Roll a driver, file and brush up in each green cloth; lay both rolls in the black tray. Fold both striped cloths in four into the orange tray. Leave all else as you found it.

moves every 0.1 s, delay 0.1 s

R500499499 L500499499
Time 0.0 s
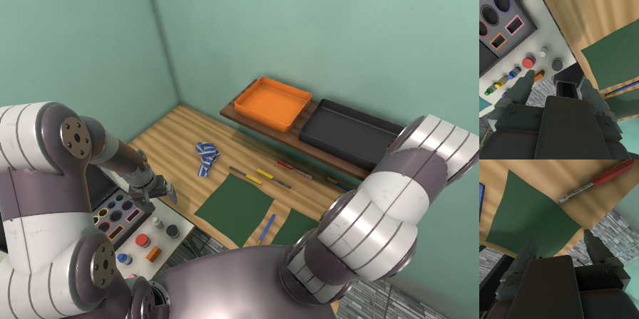C553 R588684315500600499597501523094e571561300 L433664327500600501597500522094e440547291 E487553

E490500
L499500499 E466501
L499500499 E433502
E402503
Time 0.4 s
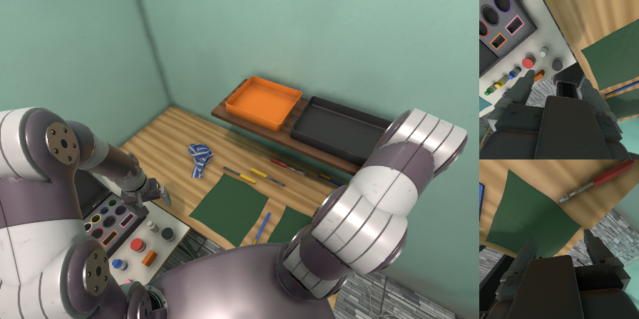C553 R577684325500600499594501535094e563560308 L422664318500600501594500534094e433547283 E480553

E382504
E379504
E393504
E423503
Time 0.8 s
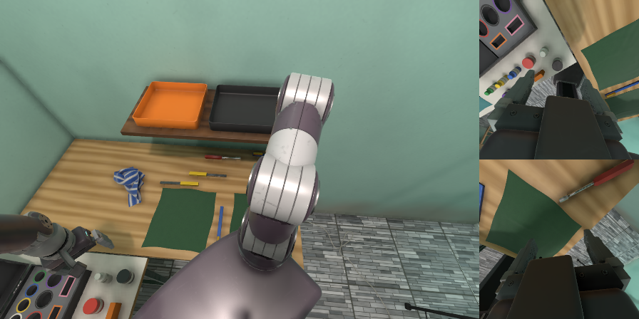C554 R522684351500600499565501576094e518560328 L390664269499600501566500576094e417547244 E451554

hold
hold
hold
hold
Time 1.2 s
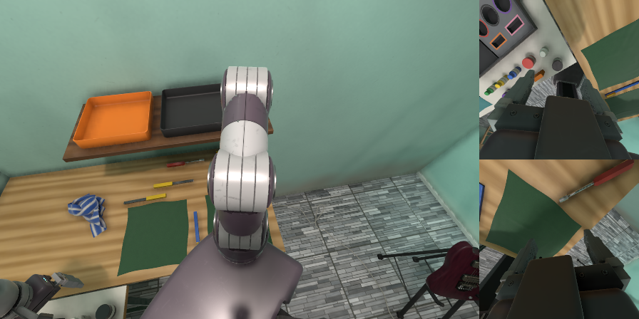C554 R505683353500600499553501584094e504560330 L386664252499600500554500584094e416547232 E443554

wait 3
E504499
E519499
E543499
E572498
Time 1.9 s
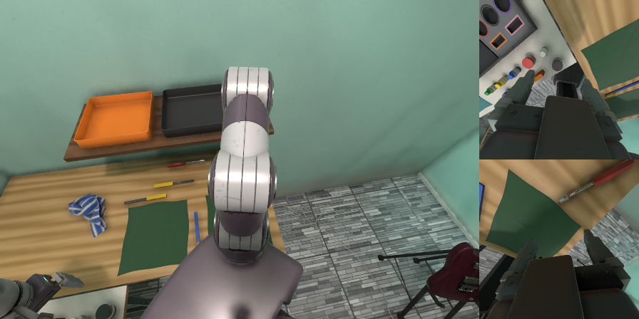C554 R510683352500600499557501582094e508560330 L387664257499600500557500582094e416547235 E445554

E599497
E624497
E643496
E657496
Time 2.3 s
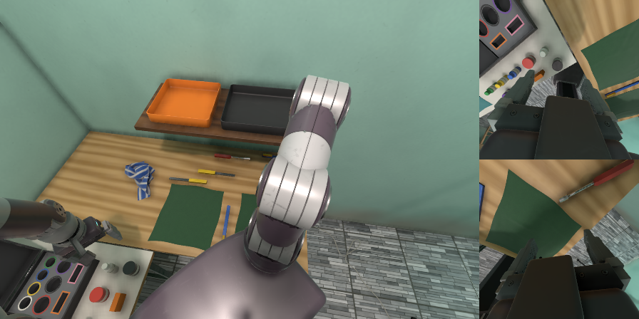C553 R561684337500600499587501550094e549560317 L408664304500600501587500549094e425547271 E471554

E665496
E666496
E661496
E649496
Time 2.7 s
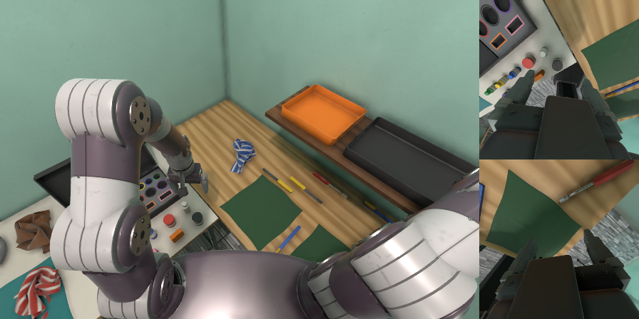C552 R615684271499600500598501480094e593561264 L479664347500600501598500480094e470547311 E512553

E631497
E608497
E580498
E550499
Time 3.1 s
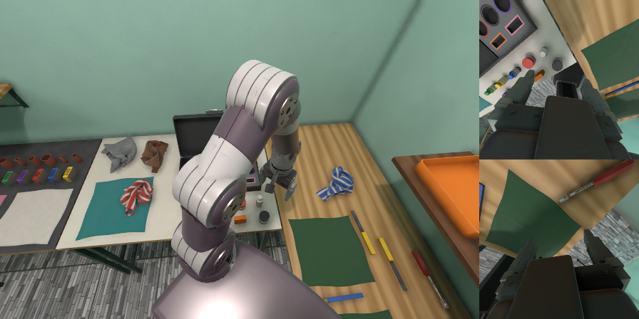C551 R619684204499600500572501431094e597561210 L544664341501600501572500431094e518547315 E544552

hold
hold
hold
hold
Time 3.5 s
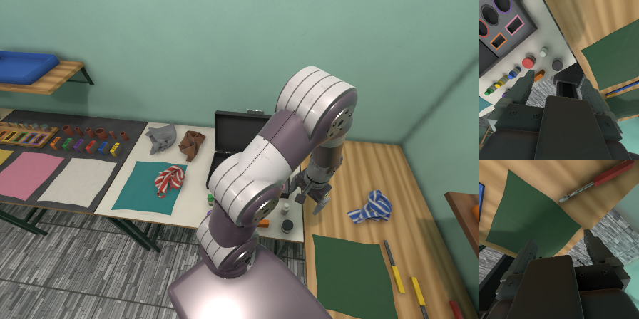C551 R614684189499600500563501422094e593561198 L557664335501600501563500422094e528547313 E552552

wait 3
E512496
E538487
E571476
E597467
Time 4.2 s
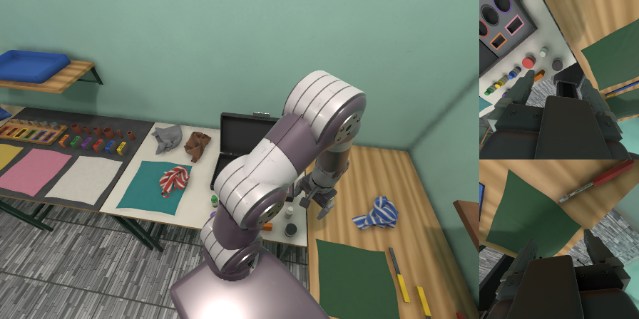C550 R610685179499600500556501417094e590562189 L566665329501600500555500417094e535548309 E557550

E606464
E595468
E566478
hold
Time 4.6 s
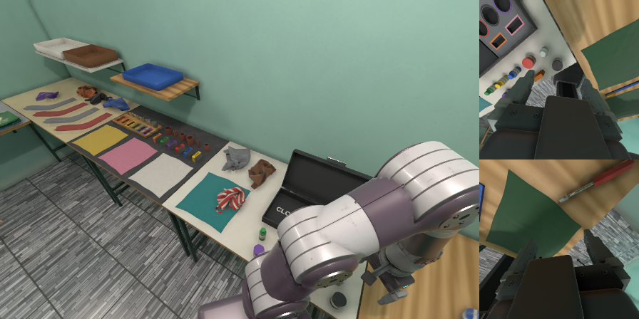C541 R579688137499600501516501401094e564564154 L601668291501600500516500401094e565551286 E581542

hold
hold
hold
hold
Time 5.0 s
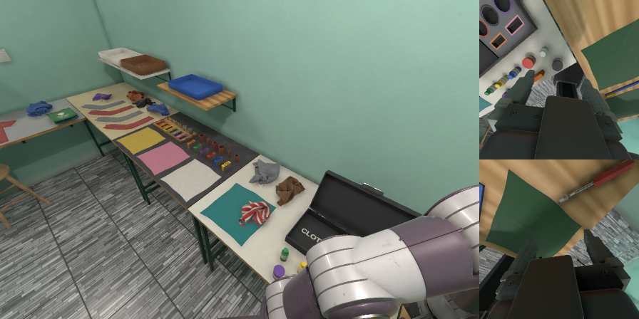C540 R571688130499600501508501400094e558565149 L606668282501600500508500400094e569552281 E586540

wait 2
E491502
E471505
E443510
E413515
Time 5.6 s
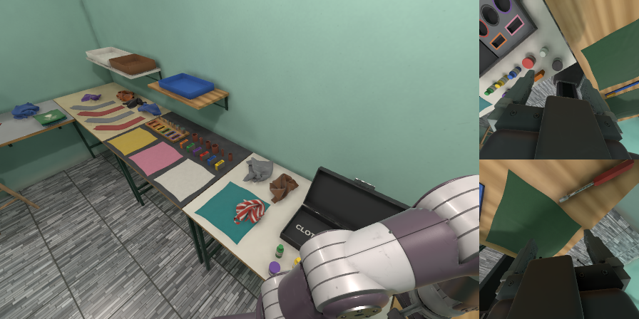C541 R581688138499600501518501402094e566565156 L600668293501600500518500402094e564551288 E580541

E385520
E363524
E348526
E341528
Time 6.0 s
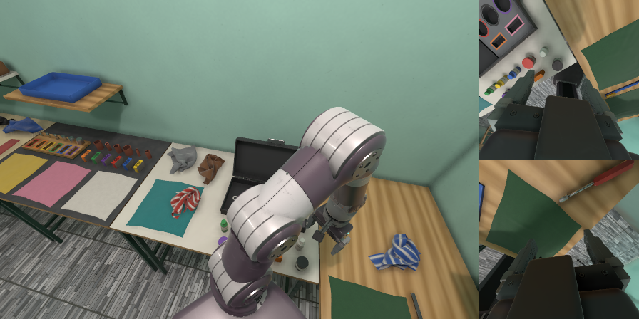C546 R617686195499600500568501426094e595563202 L551666337501600501567500426094e523549313 E548547

E343528
E352526
E369523
E393518
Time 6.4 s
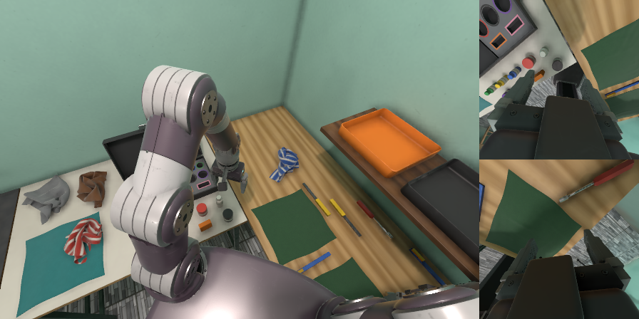C553 R614684275499600500599501484094e592560268 L475664346500600501599500483094e468547310 E510553

E423513
E455508
hold
hold
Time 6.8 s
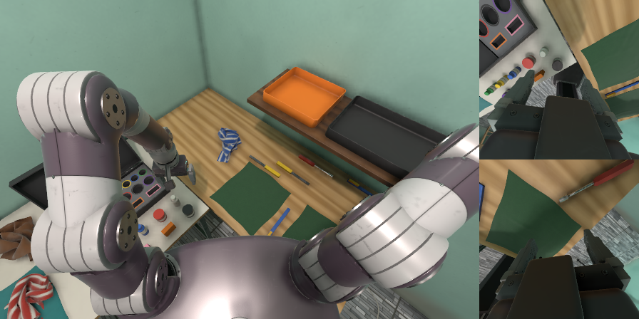C556 R598683304499600499599501510094e580560291 L446663336500600501600500510094e448546300 E495556

hold
hold
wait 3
B500500494
B500501484
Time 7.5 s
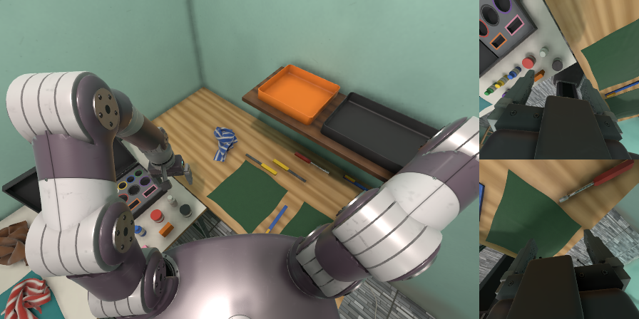C556 R598683305499600499599501511094e579560291 L445663336500600501599500511094e448546299 E494556

B499503472
B499504462
B499504452
R499499499 B499505444
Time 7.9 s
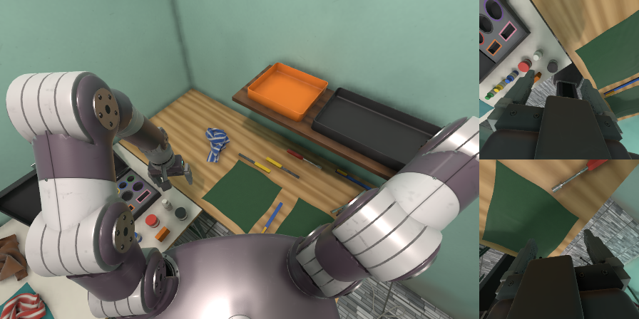C556 R598683305499600499599501511094e580560290 L445663336500600501599500511094e449546300 E494556

B499505437
B499506431
B498506426
B498507423
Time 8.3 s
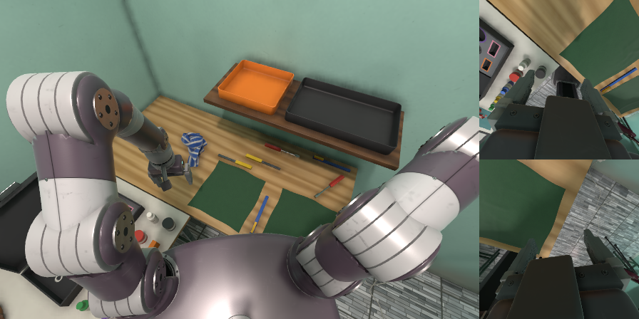C556 R598683305499600499599501511094e580560289 L445663335500600501599500511094e449546300 E494556

B499507423
B499506425
B498506428
B498506432
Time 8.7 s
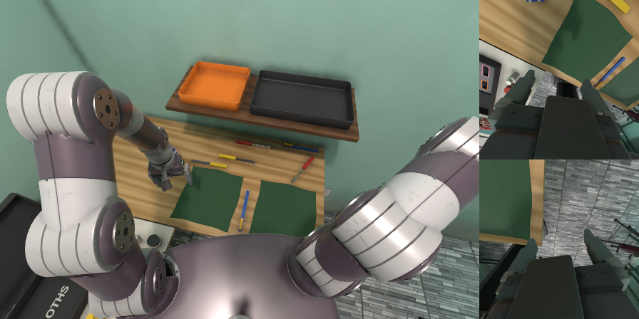C556 R598683305499600499599501511094e580560289 L445663336500600501599500511094e449546300 E494556

B499505438
B499505446
B499504454
B499503464
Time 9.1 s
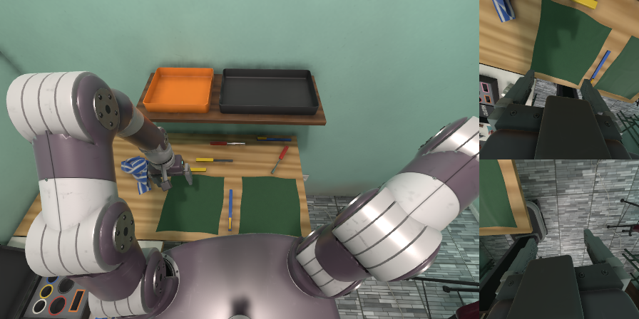C556 R598683305499600499599501511094e580560290 L445663336500600501599500511094e448546300 E494556

B500502475
B500501486
hold
hold
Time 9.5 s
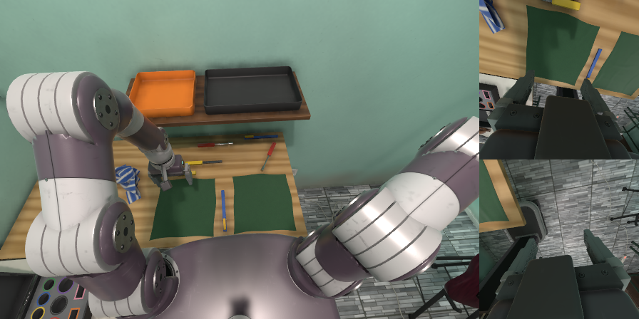C556 R598683305499600499599501511094e579560292 L445663336500600501599500511094e448546299 E494556

hold
hold
R491490508500495500493 L514503496500500500489
R482480516500489500486 L529506494500501500478
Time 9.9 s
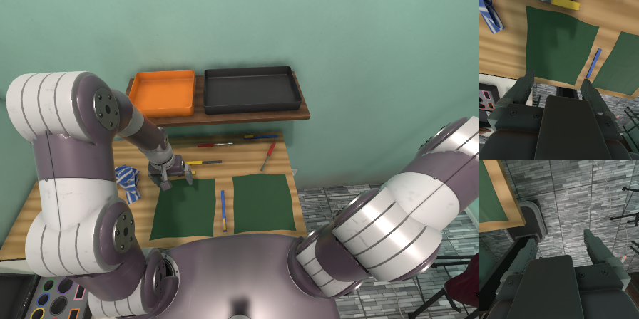C556 R596681306499600499599501514092e577558292 L448664335500600501599500511083e449546299 E494556

R480477519501487500500 L534508493
R479477520501487500494 L535508493500501500490
R479477520500487500500 L535507492
R479477519500487501493 L535507493500501499489
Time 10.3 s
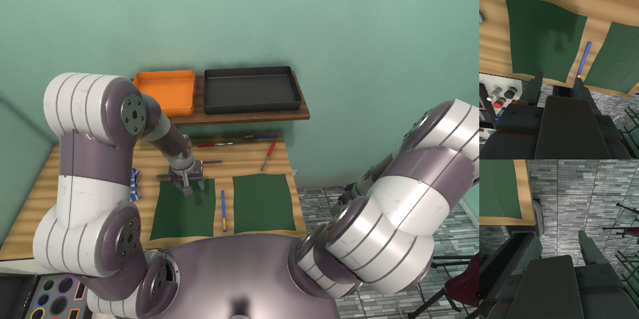C556 R587671315501600499594500533074e567551292 L463667332499600501600501509062e458548300 E494556

R479477519501487501500e483485500 L535507493e511503500
R480477520501487500493e485487499 L535508493500501499489e521507501
R479477519500487501500e485489497 L535508493e523507502
R480478518500488501500e486491496 L532507493e521507502
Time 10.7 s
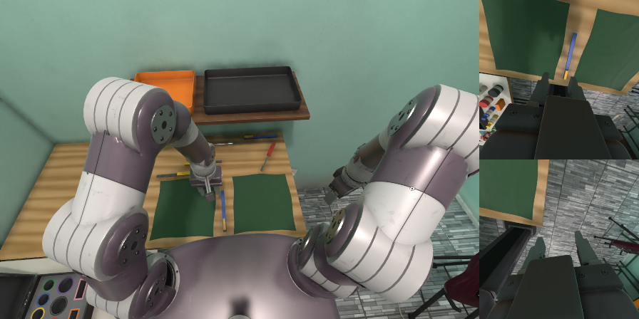C556 R579662324501600499586500551060e559546291 L479671330499600500600501508040e468551301 E494556

R488487511501492501500e492495497 L520504495e513505500
R495495503e498499499 Le504502500
Re500500500
hold
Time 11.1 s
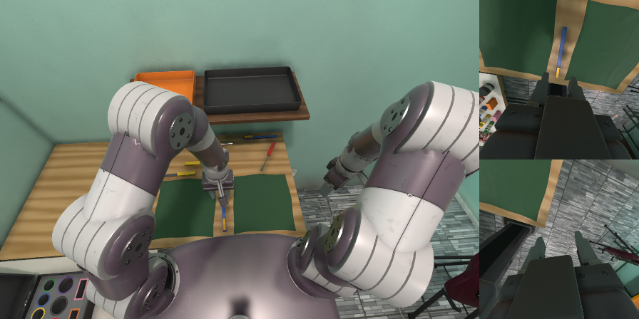C556 R576659327500600500582500557060e557545291 L484673329500600500600500508040e471552301 E494556

hold
hold
hold
L499498499
R499498498
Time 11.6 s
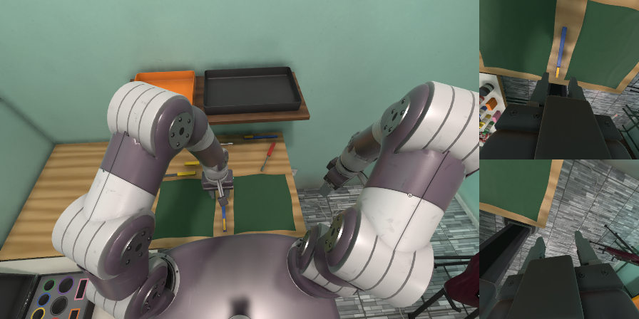C556 R576659327500600500582500557060e557545291 L484673328500600500600500508040e471552301 E494556

hold
hold
hold
R500501500e500502501 L499502499e500502501
R500506500e500506502 L499507499e500508501
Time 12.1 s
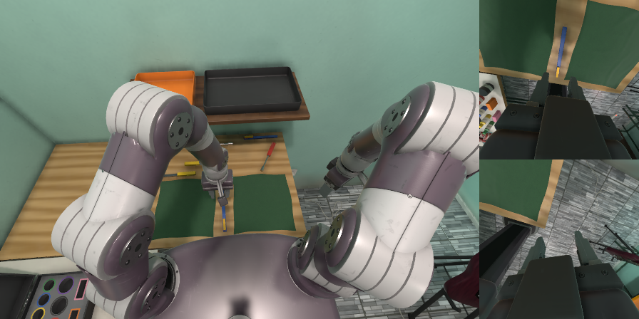C556 R576659327500600500582500557060e557545290 L484673328500600500600500508040e471552301 E494556

R499513499e501512502 L500513499e500514501
R499520499e501517504 L500519500e502518504
R499518499e501517503 L499518500e501517504
R499514499e499515500 L499514499e500515501
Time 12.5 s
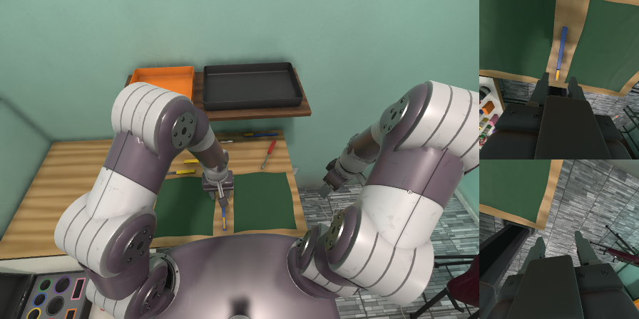C556 R576661327500600500582500557060e558546292 L484675329500600500600500508040e472554302 E494556

R499513499e499514500 L499513498e500515499
R499512499e500514500 L499513499e499515499
R500513499e500514500 L500513499e500515500
R500513499e500514500 L500513499e500514500
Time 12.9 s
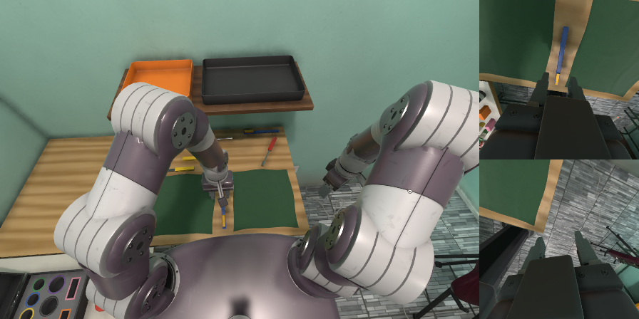C556 R576661327500600500582500557060e558545292 L484674329500600500600500508040e472553302 E494556

R499512499e499514499 L499513499e500513500
R499513499e499514500 L499513499e499515501
R499513499e500514500 L499513499e500514500
R499513499e500514500 L500513500e500514500
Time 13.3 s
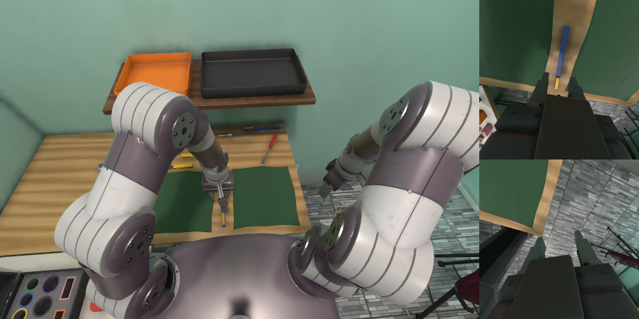C556 R576661327500600500582500557060e558545292 L484674328500600500600500508040e472553302 E494556

R500512499e500514500 L500513499e500514500
R500513499e500514500 L499513499e500515500
R499513499e499514500 L499513499e499514500
R499513499e499514500 L499513499e499515500
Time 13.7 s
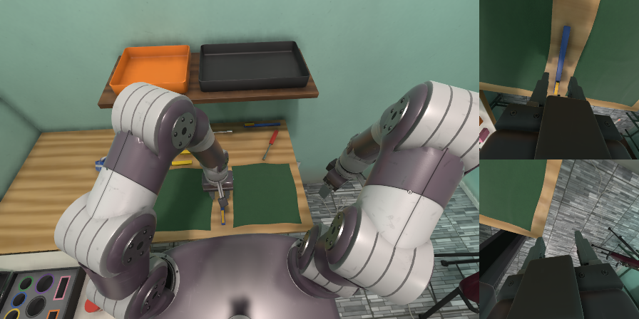C556 R576661327500600500582500557060e558545292 L484674328500600500600500508040e472553302 E494556

R499511499e498514498 L499511499e499513499
R499506499e497511496 L500506500e498510497
Re498505497 Le498504497
R500499499
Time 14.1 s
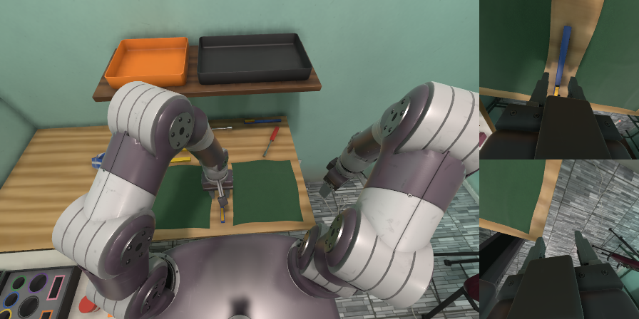C556 R576659327500600500582500557060e557544290 L484672329500600500600500508040e471552301 E494556

L499500499
hold
L499500499500500500497
L500504499
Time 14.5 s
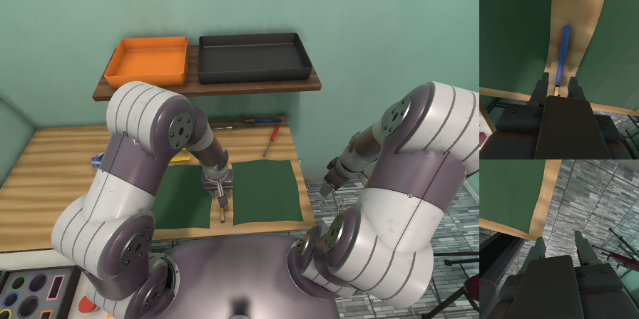C556 R576659327500600500582500557060e557545290 L484673329500600500600500508037e471552301 E494556

L500510499
L500513500500499500500
L500513500500499500495
L500513500500499500500
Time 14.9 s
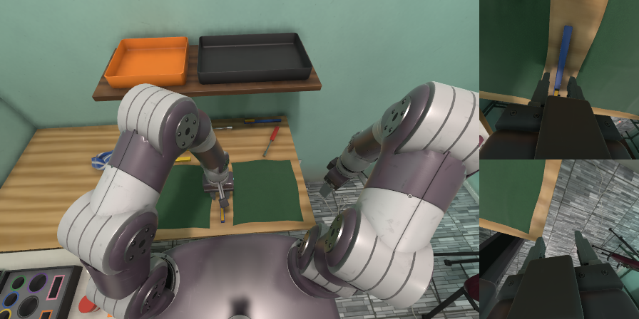C556 R576659327500600500582500557060e557545290 L484678329500600500600500509032e473556304 E494556

L500513499
L500510500500499499500
L500506500
L499504499
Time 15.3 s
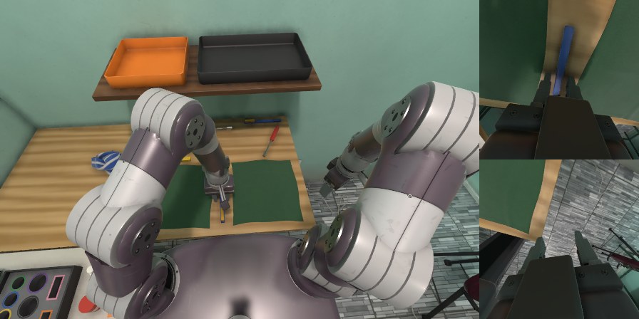C556 R576659327500600500582500557060e557545290 L484683329500600499599500510032e474560307 E494556

L499504499
L500504499
L500504499
L499503499
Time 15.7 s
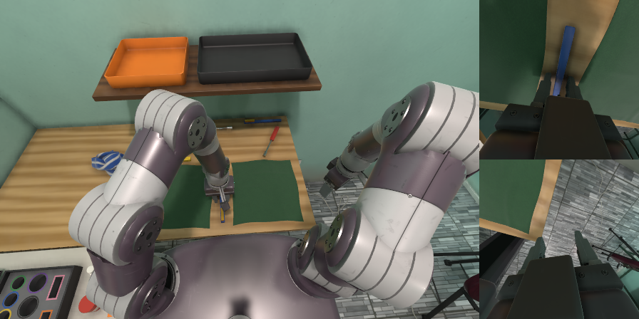C556 R576659327500600500582500557060e557545291 L484684329500600500599500510032e474561308 E494556

hold
hold
L499501499499500500494
L499500499
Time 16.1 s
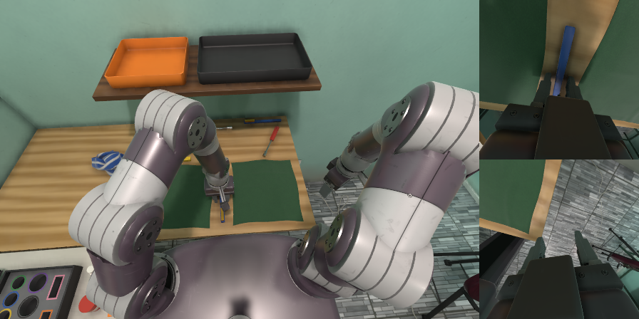C556 R576659327500600500582500557060e557545291 L484684329501600500599500510026e474561308 E494556

L499499499500500501494
hold
L500500499500500500494
hold
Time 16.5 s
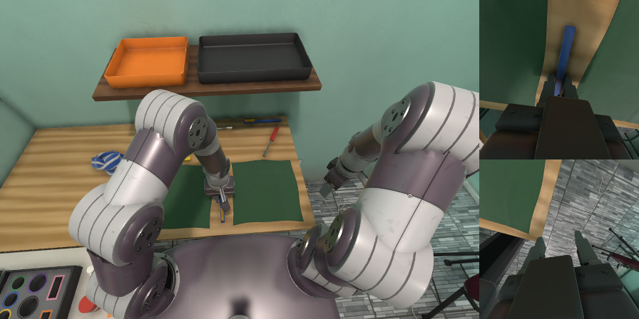C556 R576659327500600500582500557060e557545290 L484684329500600500599500510014e474561308 E494556

L499500499500500500496
hold
L499500499500500500496
L499500499500500500504
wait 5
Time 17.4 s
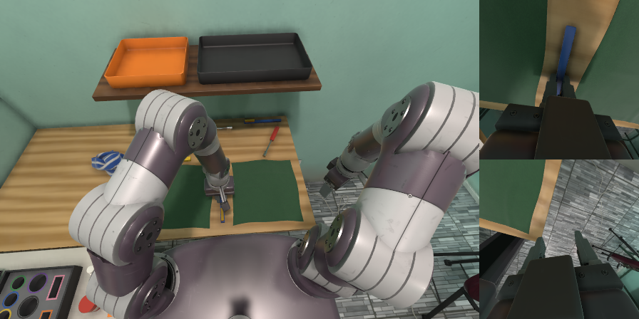C556 R576659327500600500582500557060e557545290 L484684329500600500599500510013e474561308 E494556

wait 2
L498490501500502500500
L497481502500504500500
L496477501500505500500
R499499499 L495479501500506500500
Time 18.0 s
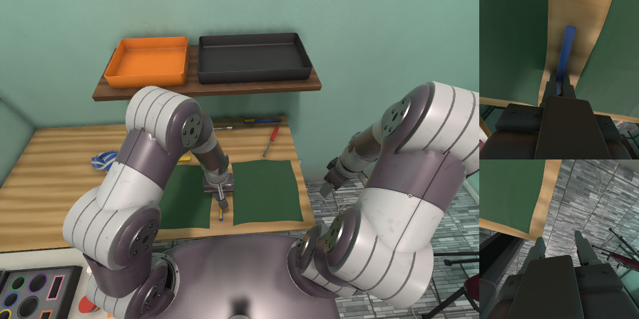C556 R576659327500600500582500557060e557545290 L483677329500600500600500505013e472556304 E494556

L491487502500511500500
L487495504500516500500
L485499505500517500500
L485499505500517500500
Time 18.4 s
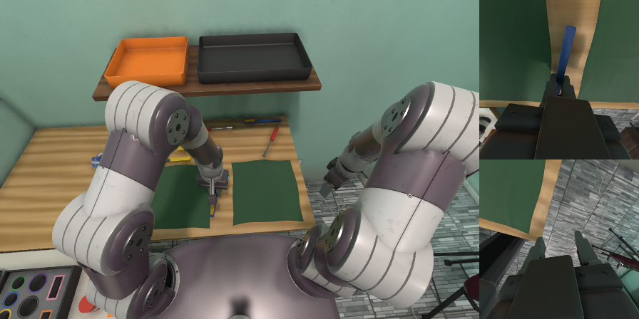C556 R576659327500600500582500557060e557545290 L478674331500600500599500484013e468554304 E494556

L485499504500518500500
L484499505500518500500
L484499505500518500500
L485498504500518500500
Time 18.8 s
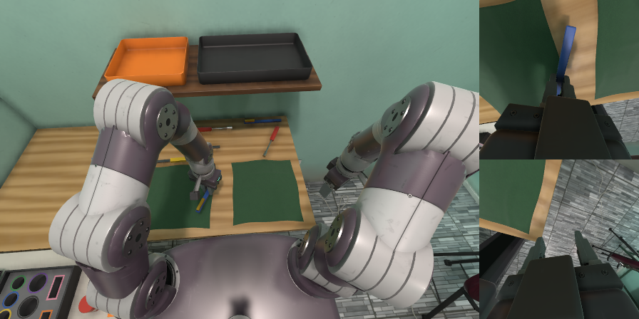C556 R576659327500600500582500557060e557545290 L472674334500600499590500457013e464554305 E494556

L485498504500517500500
L485499504500517500500
L485499504500518500500
L485499504500518500500
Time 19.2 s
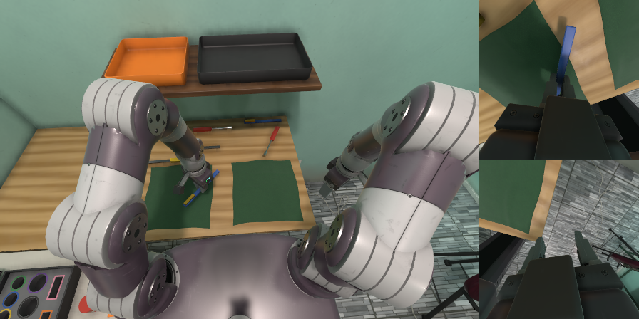C556 R576659327500600500582500557060e557545290 L465674336500600499575499434013e460554306 E494556

L484499504501518500500
L484499504501518500500
L485499504500517500500
L485499505500517500500
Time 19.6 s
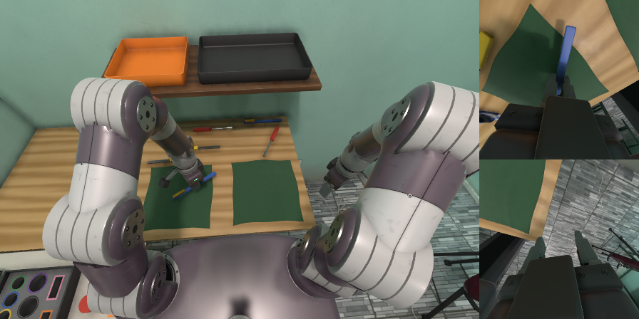C556 R576659327500600500582500557060e557545290 L458673338500600500555499416013e455554307 E494556

L485498505500518500500
L485498504500518500500
L485499504500518500500
L485500504501517500500
